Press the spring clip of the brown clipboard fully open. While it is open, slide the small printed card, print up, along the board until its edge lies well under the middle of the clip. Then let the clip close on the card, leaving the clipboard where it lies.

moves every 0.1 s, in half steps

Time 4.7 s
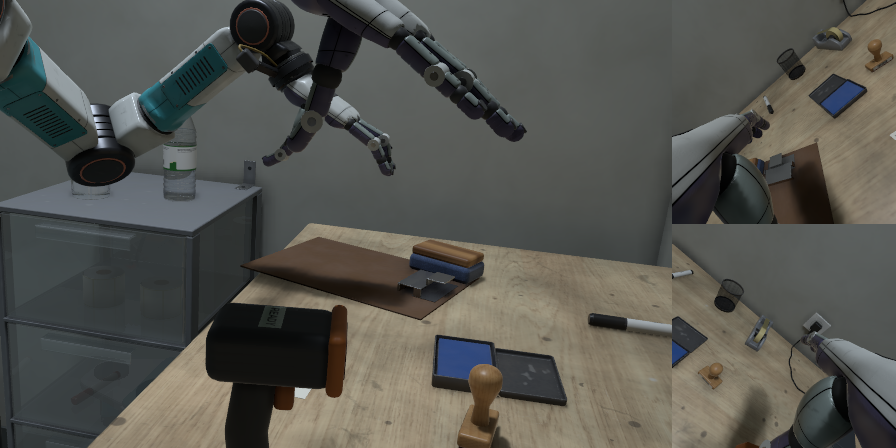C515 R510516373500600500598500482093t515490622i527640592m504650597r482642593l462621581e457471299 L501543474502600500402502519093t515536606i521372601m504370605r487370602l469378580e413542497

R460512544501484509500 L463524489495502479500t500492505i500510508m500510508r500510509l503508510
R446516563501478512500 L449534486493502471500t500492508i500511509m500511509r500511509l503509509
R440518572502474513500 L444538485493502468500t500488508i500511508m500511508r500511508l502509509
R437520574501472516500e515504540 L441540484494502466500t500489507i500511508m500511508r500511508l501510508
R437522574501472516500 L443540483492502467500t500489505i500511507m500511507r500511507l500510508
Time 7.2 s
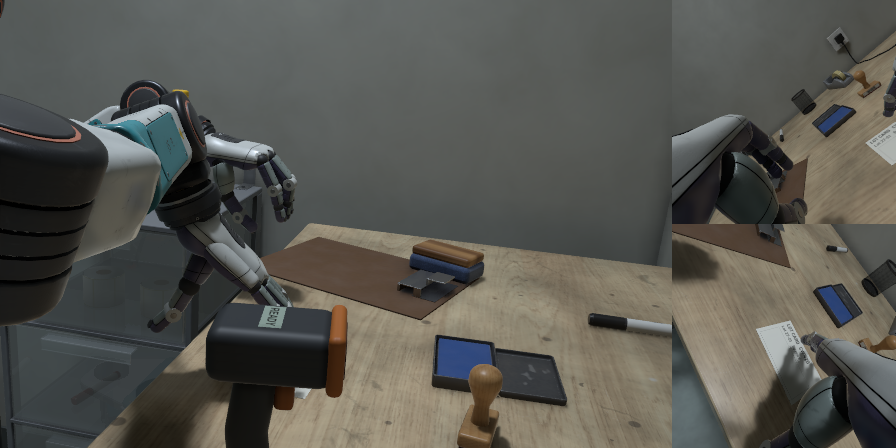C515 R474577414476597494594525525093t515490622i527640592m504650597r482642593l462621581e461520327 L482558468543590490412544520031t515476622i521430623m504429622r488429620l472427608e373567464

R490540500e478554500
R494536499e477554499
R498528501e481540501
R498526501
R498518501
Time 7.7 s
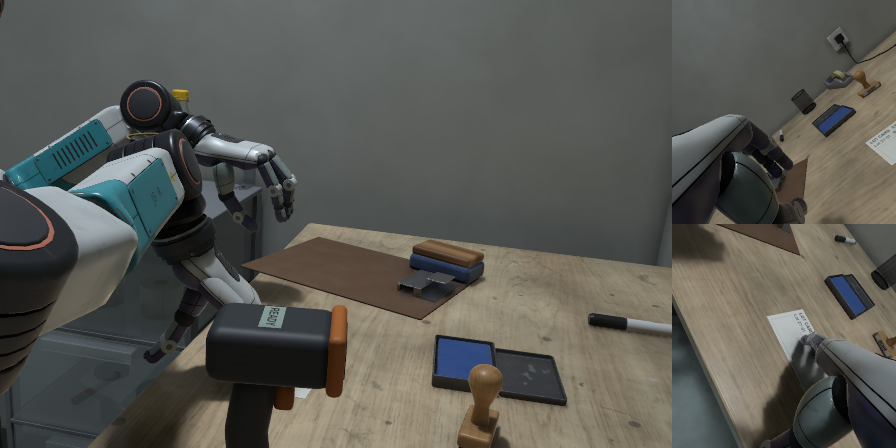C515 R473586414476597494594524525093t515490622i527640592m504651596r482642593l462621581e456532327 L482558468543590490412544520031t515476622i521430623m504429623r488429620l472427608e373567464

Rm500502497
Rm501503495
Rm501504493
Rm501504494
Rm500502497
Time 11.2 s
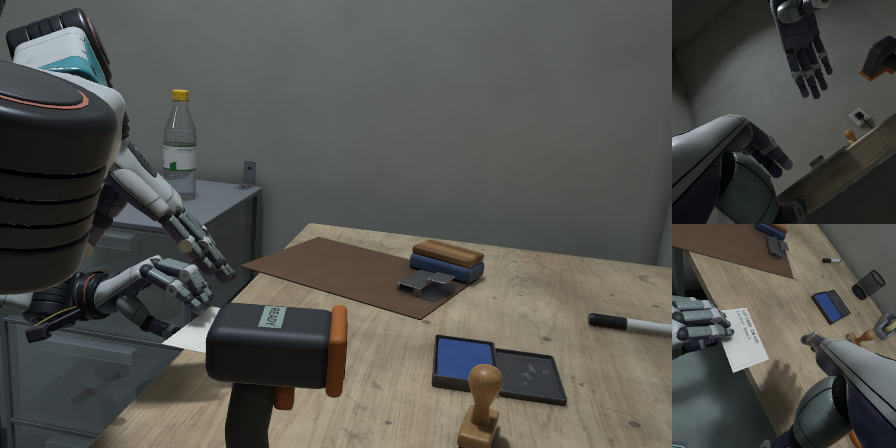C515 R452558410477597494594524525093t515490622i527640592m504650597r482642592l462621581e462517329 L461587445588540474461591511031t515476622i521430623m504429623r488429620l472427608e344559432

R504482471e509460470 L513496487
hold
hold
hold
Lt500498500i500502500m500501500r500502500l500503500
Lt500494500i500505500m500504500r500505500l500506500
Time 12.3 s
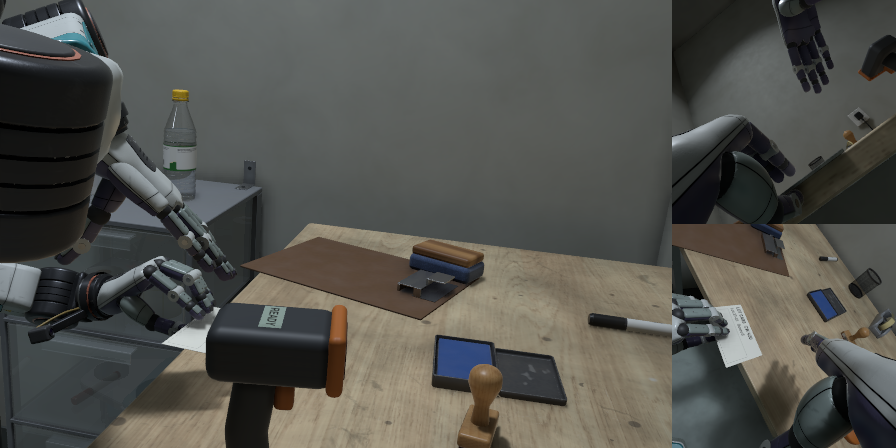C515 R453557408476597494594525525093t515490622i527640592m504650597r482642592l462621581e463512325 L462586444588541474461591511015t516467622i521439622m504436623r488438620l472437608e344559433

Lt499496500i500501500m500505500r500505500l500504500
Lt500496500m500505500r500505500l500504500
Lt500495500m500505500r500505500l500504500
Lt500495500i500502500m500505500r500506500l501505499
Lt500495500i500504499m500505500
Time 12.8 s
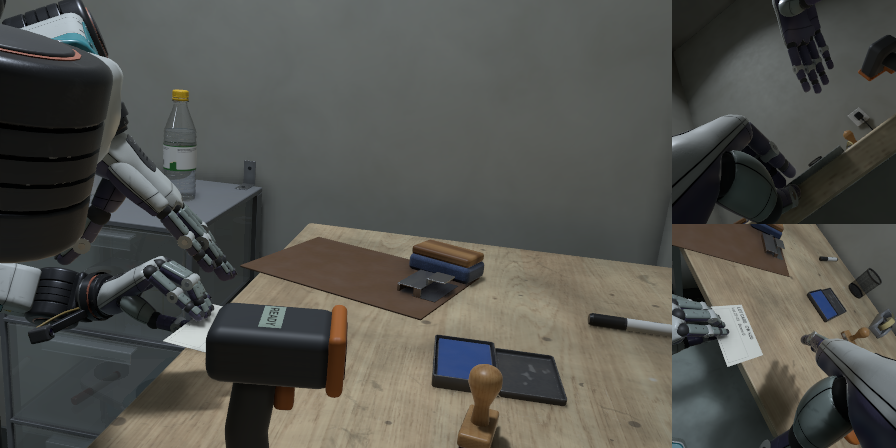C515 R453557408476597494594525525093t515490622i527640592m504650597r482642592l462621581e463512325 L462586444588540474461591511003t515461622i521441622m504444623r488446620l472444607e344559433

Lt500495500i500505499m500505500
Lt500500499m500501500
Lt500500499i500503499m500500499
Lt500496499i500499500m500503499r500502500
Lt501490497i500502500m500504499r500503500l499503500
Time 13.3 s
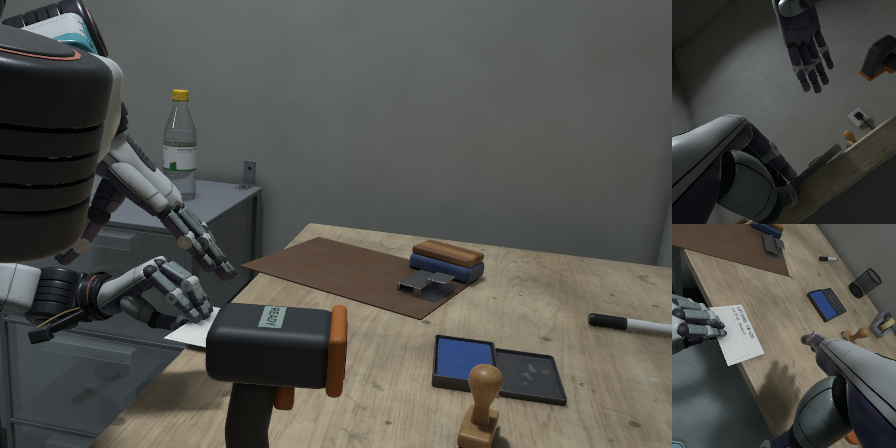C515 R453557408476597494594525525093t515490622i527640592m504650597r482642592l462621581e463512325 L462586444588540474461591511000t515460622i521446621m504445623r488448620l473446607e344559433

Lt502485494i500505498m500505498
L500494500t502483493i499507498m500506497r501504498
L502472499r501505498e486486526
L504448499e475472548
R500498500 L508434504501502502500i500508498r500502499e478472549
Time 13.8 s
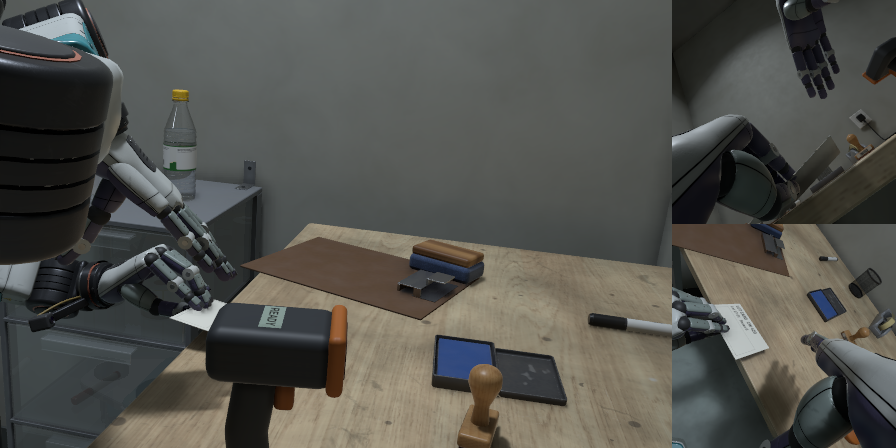C515 R453557408476597494594525525093t515490622i527640592m504650597r482642592l462621581e464512325 L463580444588541475461591511000t515457622i520445621m503447623r488451619l472449606e341556439

L513430513501504502500t501486493e489478548
L532442536501506504500e510486575
L549458561501508509500e534492603
L563476578503510512500e555502603
L567490585506512513500e571510587
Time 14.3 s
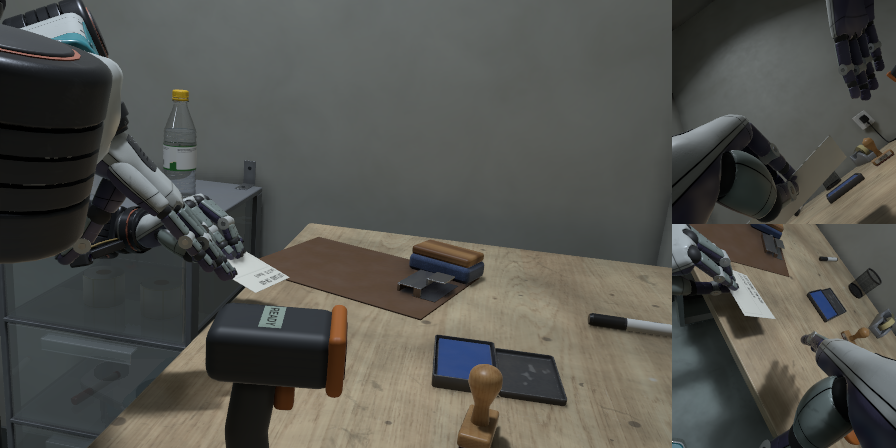C515 R453557408476597494594525525093t515490622i527640592m504650597r482642592l462621581e464512325 L471568454584546470457589515000t515457622i521445621m503448623r488451619l472449606e346553461

L568496587505512511500e579514574
L569496588506510513500e582504575
L569496588506510513500e583486584
L568496587506512513500
L568496587506512513500e594478567
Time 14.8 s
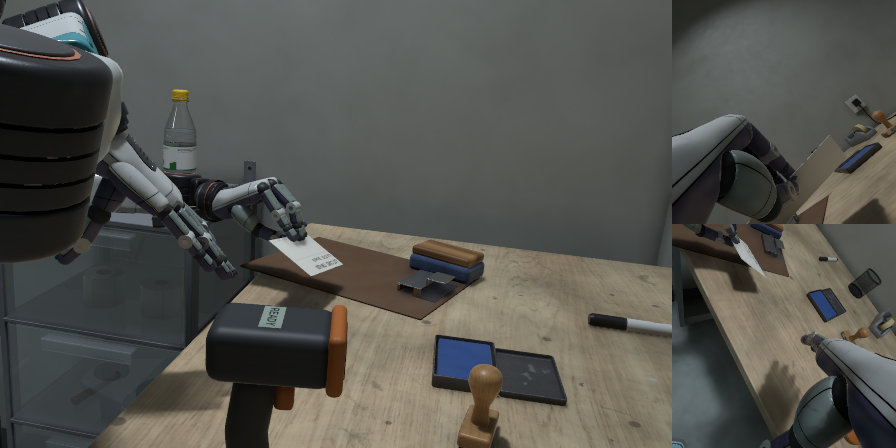C515 R453557408476597494594525525093t515490622i527640592m504650597r482642592l462621581e464512325 L490567478574557463449582525000t515457622i521446621m503448623r488451619l472449606e369552484

L568496587508512512500
L568496587508512512500
L566496583508510512500
L555496571507508510500
L541496554506506508500t500486494m501503499e571462529
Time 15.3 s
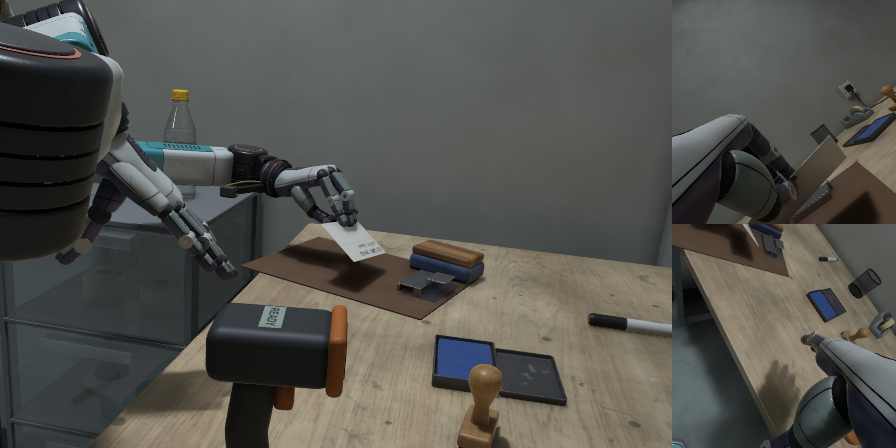C515 R453557408476597494594525525093t515490622i527640592m504650597r482642592l462621581e463512325 L509566503561567459444574537000t515457622i521446621m503448623r488451619l472449606e397543497

L520498530
hold
hold
hold
L500524500
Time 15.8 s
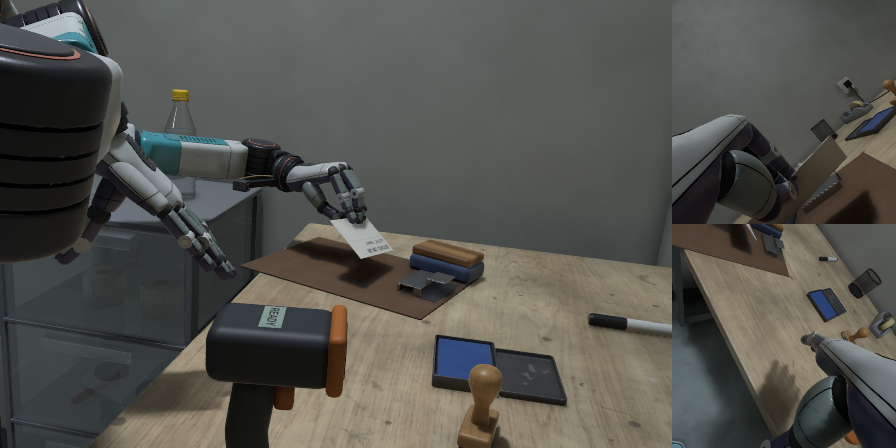C515 R453557408476597494594525525093t515490622i527640592m504650597r482642592l462621581e464512325 L511566507560569459443572539000t515457622i521446621m504447623r488451619l472449606e402540499

L500548500
L500550500
L500538500
L499532498
L499530498
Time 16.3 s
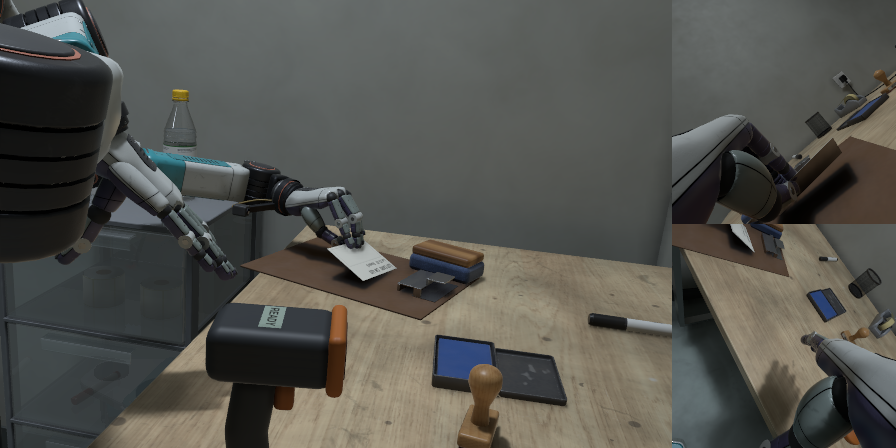C515 R453557408476597494594525525093t515490622i527640592m504650597r482642592l462621581e464512325 L512577507560569459443572539000t515458622i521446621m504447623r487451619l472449606e406545496

L500518500501500502500
hold
hold
hold
Lt500492497i500503499m500502499r500501500
L498500501t500499500i500499500m500501500r500501500
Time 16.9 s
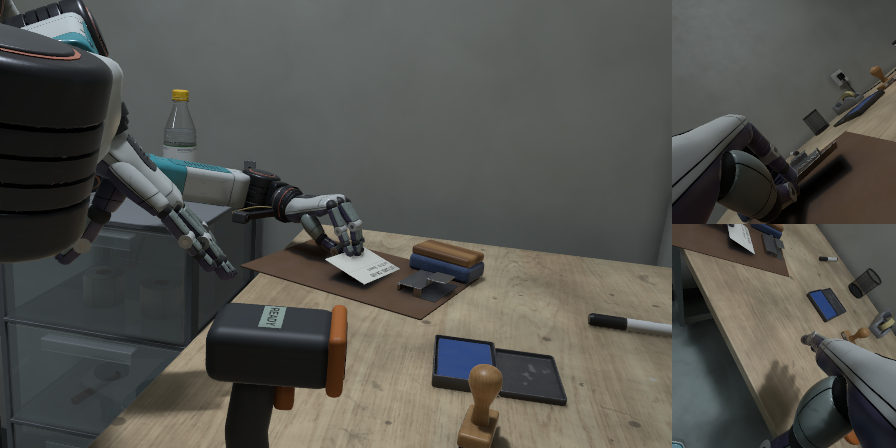C515 R453557408476597494594525525093t515490622i527640592m504650597r482642592l462621581e464512325 L512580507560569460442572539000t515459622i521447621m504447623r487450619l472449606e407546495

L498500501501500502500t500501500m500499500r500499500l500499500
hold
L500498500501500502500t500500499i500499500m500498500r500498500l500498500
Lt500500499i500498500m500498500r500498500l500498500
L499498498501500502500t500504499i500495501m500494500r500495500l500495501
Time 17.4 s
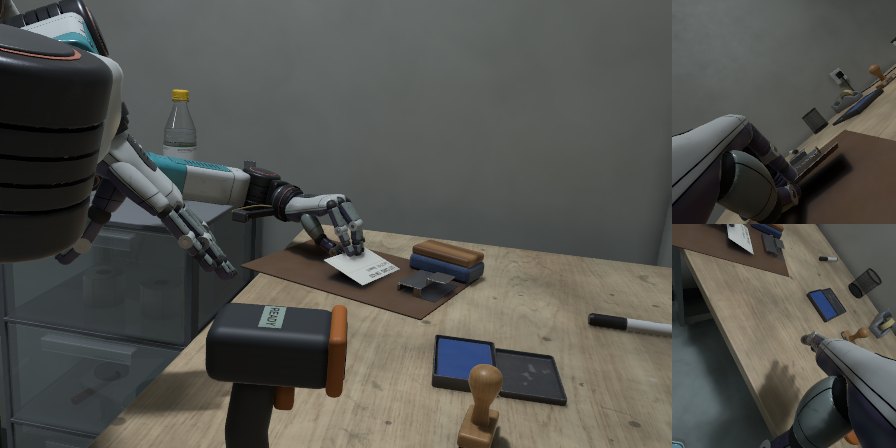C515 R453557408476597494594525525093t515490622i527640592m504650597r482642592l462621581e464512325 L511580507559571460442571540001t515461622i521445621m504445623r487448620l472447607e406545495

L497500499502500503500t500508499i500492501m500492499r500489500l500492501
L497500502507500510500t500510500i500491502m500491500l500489501e493480514
L497498502511500517500t500507500m500494500r500492500l501490500
L494498502513500520500t500503500r500494500
L494500502516500523500l500495500
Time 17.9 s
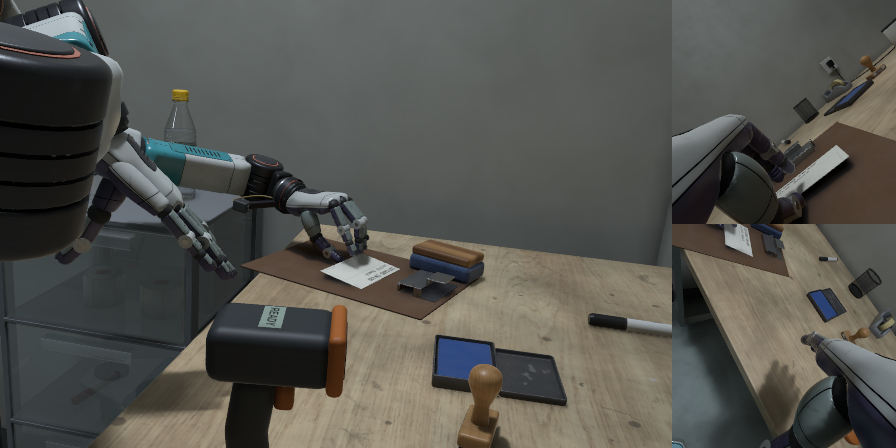C515 R453557408476597494594525525093t515490622i527640592m504650597r482642592l462621581e463512325 L510581508550580466434561544021t515471622i521435623m504435623r487436620l473434608e404540499

L494500502517500525500l500498500
L494500502517500525500l500499500
L494500502516502520500e501450526
L497498502513502515500
L497498502507500510500
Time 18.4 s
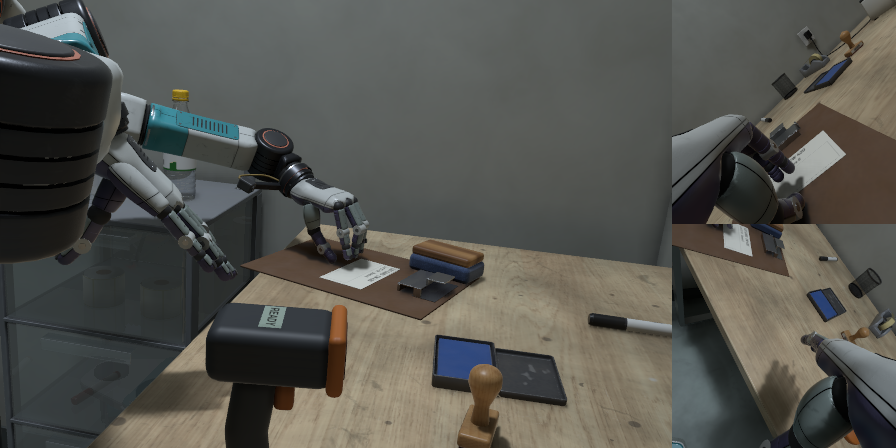C515 R453557408476597494594525525093t515490622i527640592m504650597r482642592l462621581e463512325 L508581509532592478424539552021t515471622i521434623m504434623r487433620l472432608e404528506

hold
hold
hold
L507494496t500503500i500497500m500497500r500497500l500497500
L512490492501498502500t500506500i500493500m500493500r500494500l500493500
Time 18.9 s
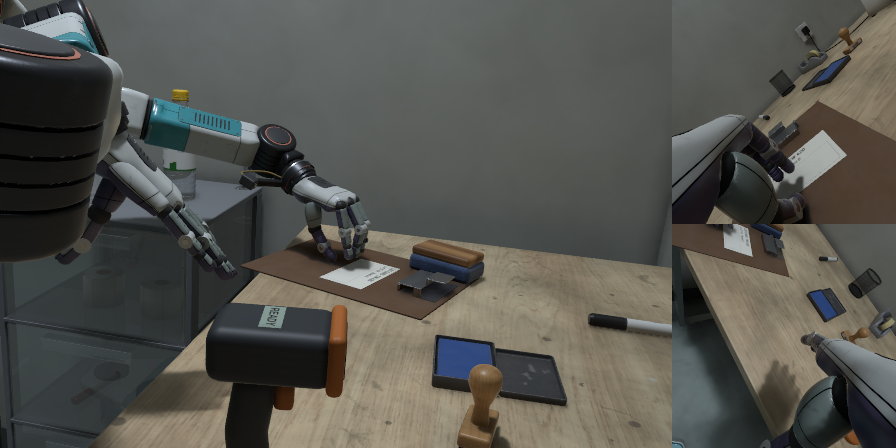C515 R453557408476597494594525525093t515490622i527640592m504650597r482642592l462621581e464512325 L509581508531593479423537552022t515471622i521434623m504434623r487433620l472431608e404526507

L515488490503498505500t500509500i500490500m500491500r500491500l500491499
L512488489t500511500i500489500m500490500r500490500l500490499
L513488491502498503500t500511500i500489500m500489500r500489500l500490498
L513490491502498503500t500511500i500489500m500489500r500489500l500491498
L515490490502498503500t500511500i500489499m500489499r500489500l500491498
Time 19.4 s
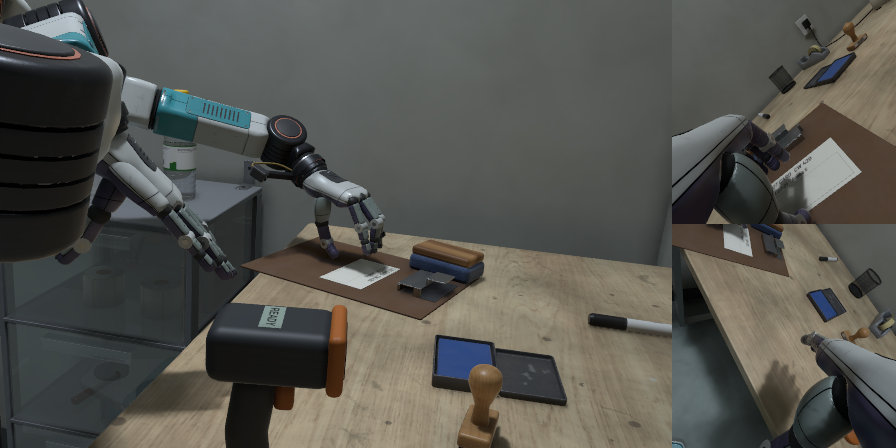C515 R453557408476597494594525525093t515490622i527640592m504650597r482642592l462621581e464512325 L513578506527595482421533552057t515488622i521415623m504416623r487415620l472415606e407522508

L515492490502498503500t500512500i500490499m500489500r500489500l500492497
L512494489502500503500t500512500i500490498m500489500r500489500l500492497
L513496491502500503500t500512500i500490498m500489500r500491500l500492497
L513498491502498503500t500511500i500490497m500489500r500489500l500492496
L513498491502498503500t500511499i500490497m500489499r500489498l500493496
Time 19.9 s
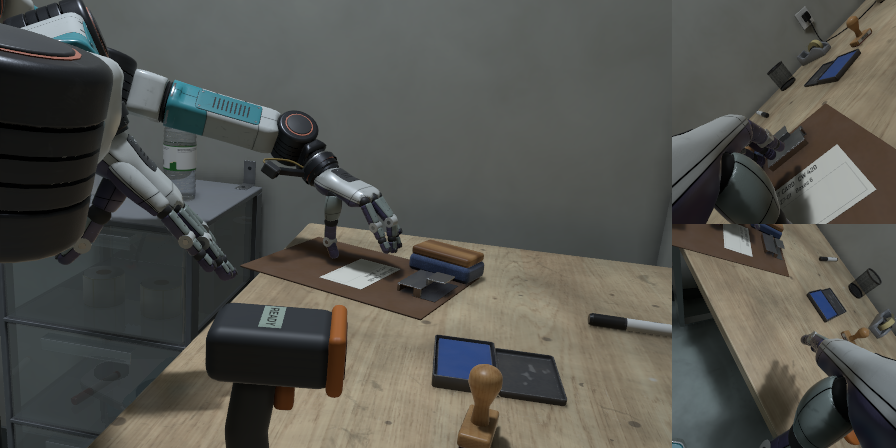C515 R453557408476597494594525525093t515490622i527640592m504650597r482642592l462621581e463512325 L516577504524596484419529551089t515505622i521401621m504400623r487400620l472404601e410519509

L514500488502498503500t500511497i500490495m500489497r500489496l500492495
L515502490502498503500t498511495i500489494m500489494r501492496l500490493e520486501
L513504491502498503500t500511495i500488493m500489493r501492495l499488491
L513502491504498502500t499510496i500492494m500490494r500492495
L512506489502500503500t500507497i500494495m500494496r500492495l499493494
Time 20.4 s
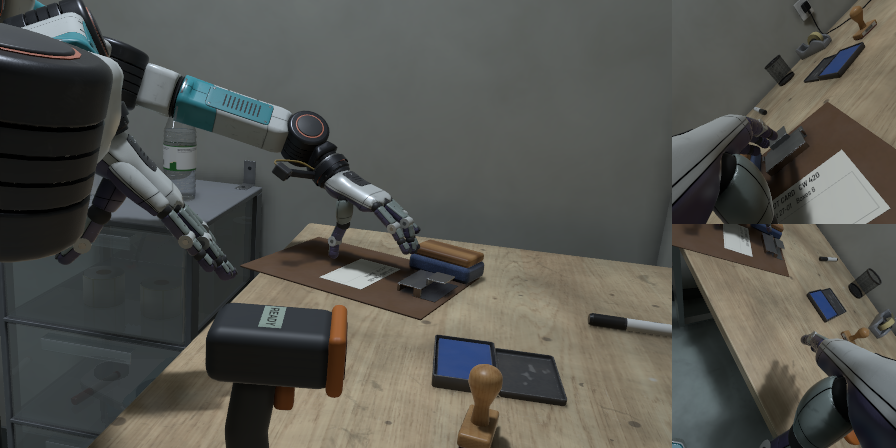C515 R453557408476597494594525525093t515490622i527640592m504650597r482642592l462621581e463512325 L520578501521597487417525551093t514522617i521384613m504383616r488385614l471388591e415516509

L513506491502500503500t501503498i500497497
L512514492500498500500t501501499r500497498
L510520493497500495500
L513516491
L520506487500500500500
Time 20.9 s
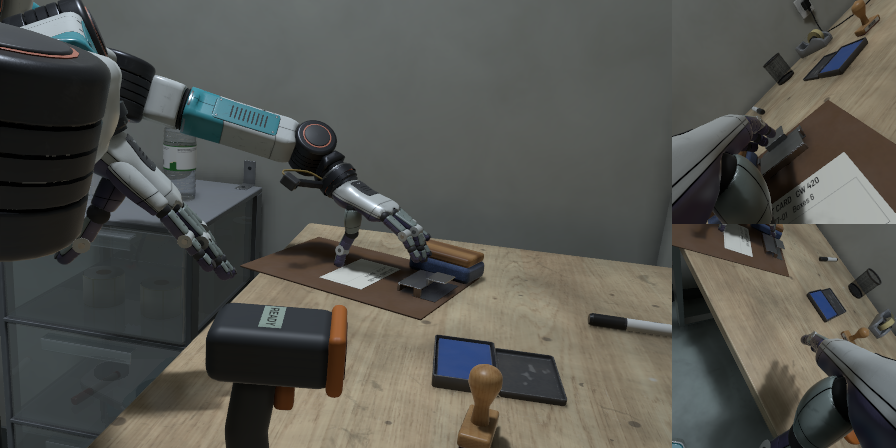C515 R452557408476597494594525525093t515490622i527640592m504650597r482642592l462621581e463512325 L524581499521597487417525550093t515526615i522381610m504380614r488380610l471385588e418521507

L525506483
L526506482500500500500
L525506483500500500500
L523508484501500502500
L515512490504500507500
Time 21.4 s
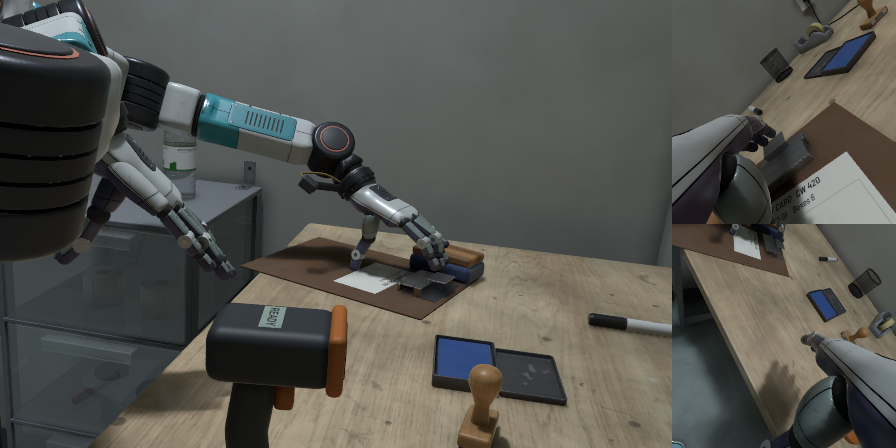C515 R453557408476597494594525525093t515490622i527640592m504650597r482642592l462621581e463512325 L530582495518598489417521551093t515526614i522381610m504380614r488380610l471385588e425523504

L506520494508500512500
R500500500 L501526497511500517500
L497530499512500521500
L496536501512500521500t500499500
L494540502513500523500i500502501m500504503
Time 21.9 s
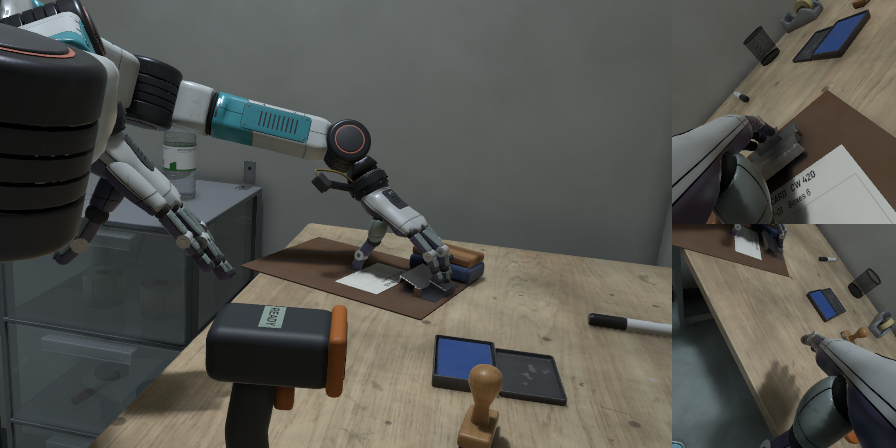C515 R452557408476597494594524525093t515490622i527640592m504650597r482642592l462621581e463512325 L531585495506600497415507552093t515525615i522379608m504375610r488378609l471385588e431523502

L491538501m500506504r500502501
Lt500502499i499506503m499509505
Li499507504m499512506r501504502
Lt500496502m500508503r501502501
L488532503505502514500t500485507i499511506m500509504r501506504l501504504
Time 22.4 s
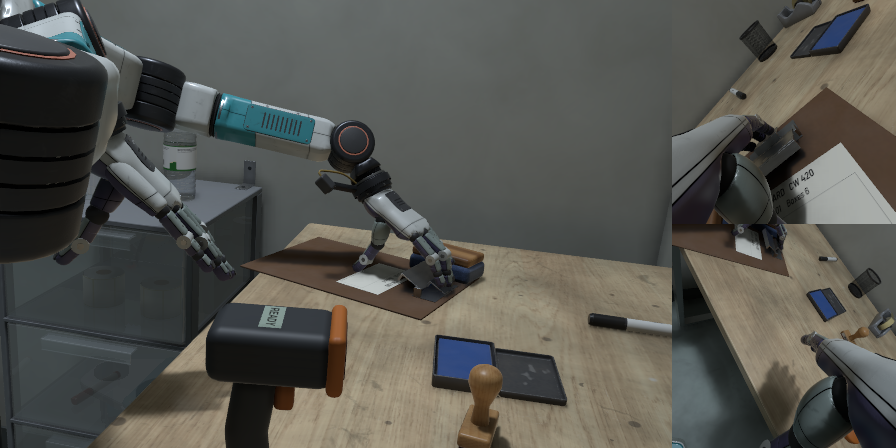C515 R452557408476597494594524525093t515490622i527640592m504650597r482642592l462621581e463512325 L531585495504600499414503552093t515525615i521377607m504373610r486378609l471385588e432523501

L488530503507502517500t501478509i499514507m500511504
L488530501510500518500
L488532501510500518500t501481507
L488532503507502517500t501484505i499514507
L488532503507502517500t501486504i499515507m500511505
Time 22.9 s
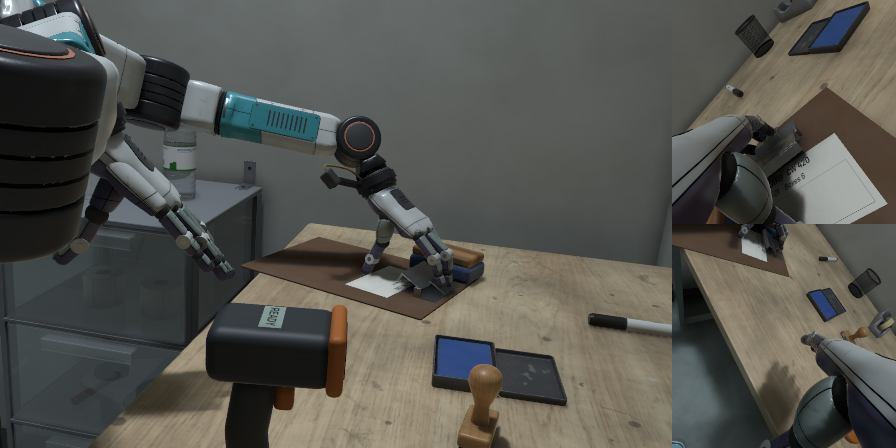C515 R452557408476597494594524525093t515490622i527640592m504650597r482642592l462621581e463512325 L531585495499600502414499552093t515508622i521379608m504374609r485382612l472389591e434522500

L487532502508502516500t501486503
Lt501487502i499515507
L485534503506500515500t501487502i499516507m500511505
L485534503507500517500t501487501m500512505
Lt501487501i499517508r502502501
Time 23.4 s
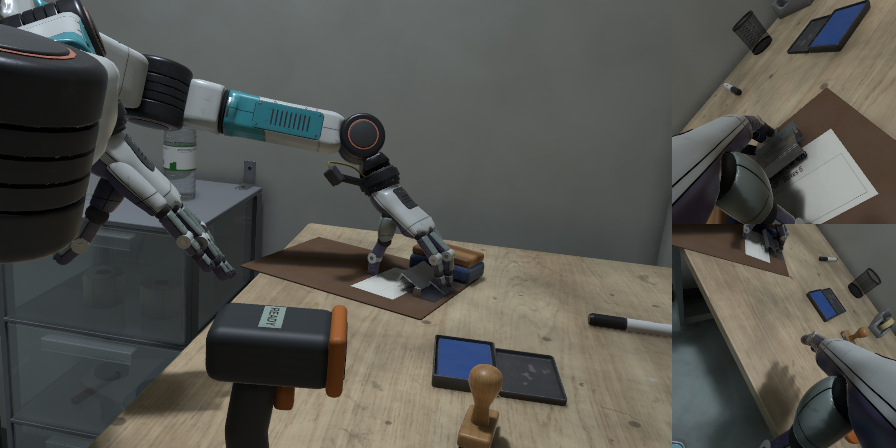C515 R452557408476597494594524525093t515490622i527640592m504650597r482642592l462621581e463512325 L532584494496600503414495551093t515496624i521380608m504376610r485383612l472389591e435522500

L486536505507502514500t501488500i499518508m500513506r502503502l500501501
L485536506t501488500i499519508m500513506
Lt501488500i499520508m500514506l500502501
Lt501489499i499520508m500514506r502502502
Lt502489499i499521508m500515506r502503502l500501501
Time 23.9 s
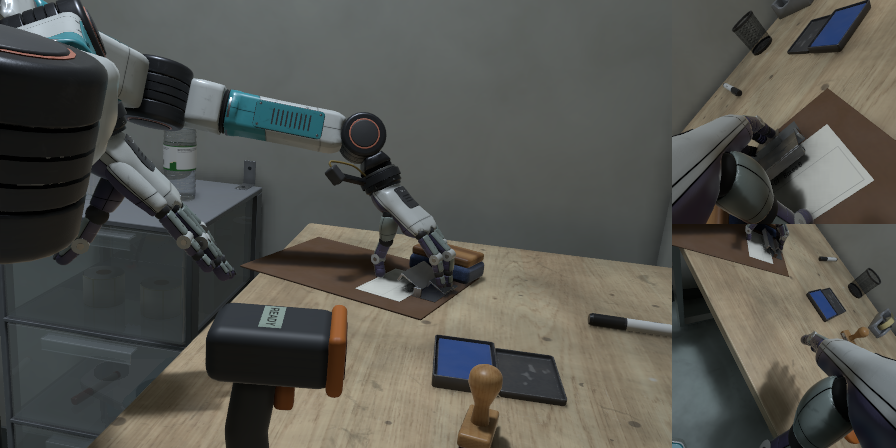C515 R452557407476597494594524525093t515490622i527640592m504650597r482642592l462621581e463512325 L532584494496600504414495551091t515486624i521382610m504378611r485385614l472391593e435522500

Lt502490499i499522508m500515506l500501501
Lt502489499m500516506
Lt502488499i499523508
L482536505t504488499m500514505
L483528504503502512500t502498500i499517507m500513505r502500499l500498499
L488520503502502506500t503523497i500507503m500507503r502497497l500495496
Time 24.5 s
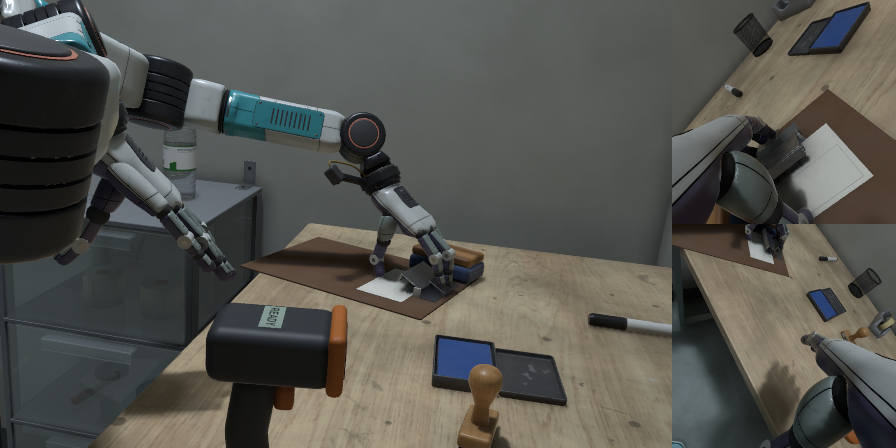C515 R453557408476597494594525525093t515490622i527640592m504650597r482642592l462621581e463512325 L532583494498600502414497552091t517487624i521383610m504378612r485386614l471391593e435522500

L489512502499500503500t501537492i500501500m500503502l500494495
L491504501498500501500t497535491i500499499m500502502r503495496
L494500499497502499500r503494496
L499494496496502498500t498508496i500499500m500504503l500499499
L496482493496500498500r500498499e491482511
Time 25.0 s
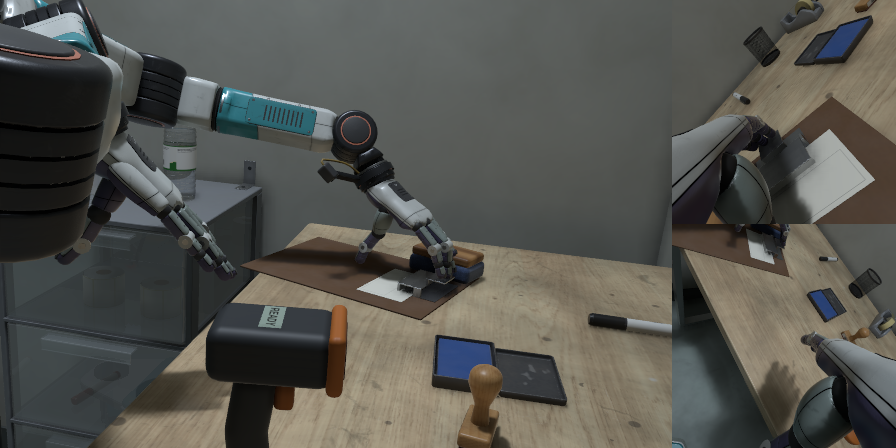C515 R453557408476597494594525525093t515490622i527640592m504650597r482642592l462621581e463512325 L532581494503600498415504552093t515524615i521382609m504380613r488379609l471386588e432521502

L490462492499500498500m500502502r500501501
L479442490m500501500
L465430485m500499499
L453426481
L446428474
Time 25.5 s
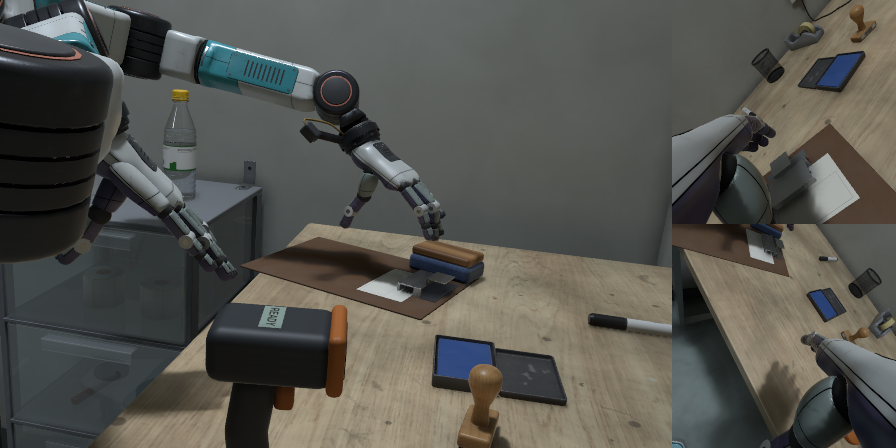C515 R453557408476597494594525525093t515490622i527640592m504650597r482642592l462621581e463512325 L523564490504600498415505552093t515525615i521381610m504381614r488380610l471385588e424504509

L449440472
L458452478
L476474490
hold
hold
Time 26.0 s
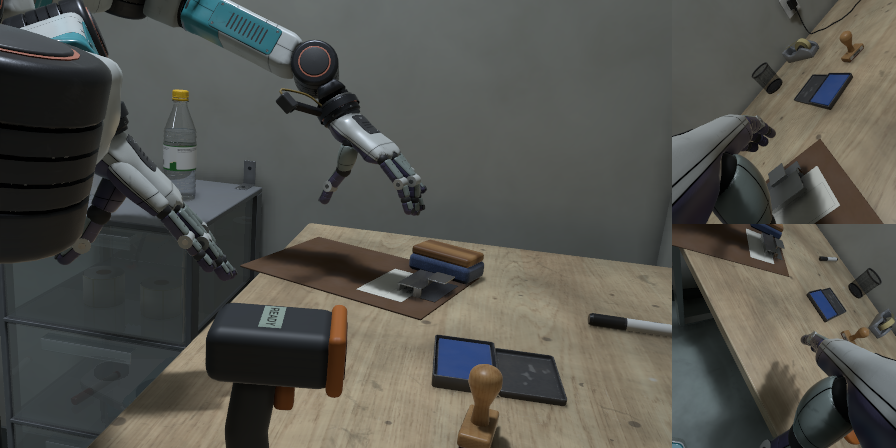C515 R453557408476597494594525525093t515490622i527640592m504650597r482642592l462621581e464512325 L516556486504600498415505552093t515525615i521381610m504380614r488380610l471385588e420481510

hold
L500498500
hold
hold
hold
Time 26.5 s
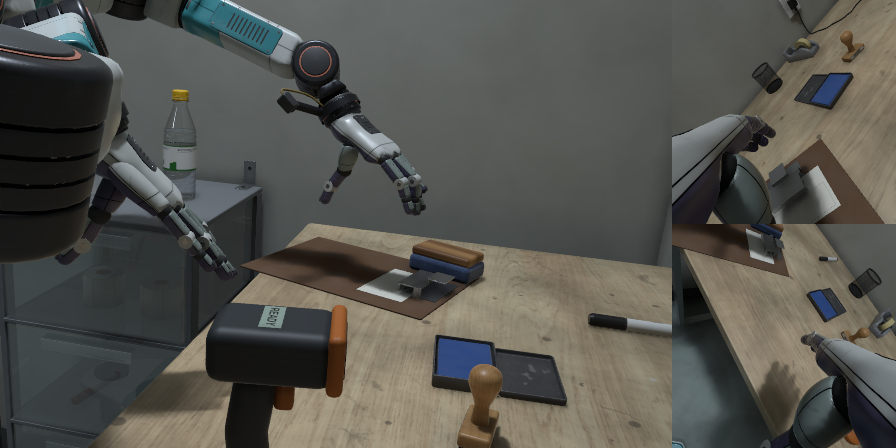C515 R453557408476597494594525525093t515490622i527640592m504650597r482642592l462621581e463512325 L517556486504600498415505552093t515525615i521381610m504380614r488380610l471385588e420482510

hold
hold
hold
hold
hold
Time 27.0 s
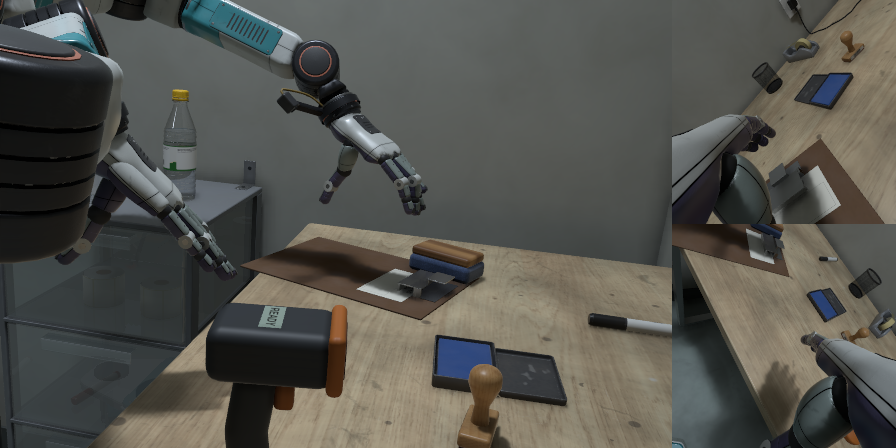C515 R453557408476597494594525525093t515490622i527640592m504650597r482642592l462621581e463512325 L517556486504600498415505552093t515525615i521381610m504380614r488380610l471385588e420482510

done
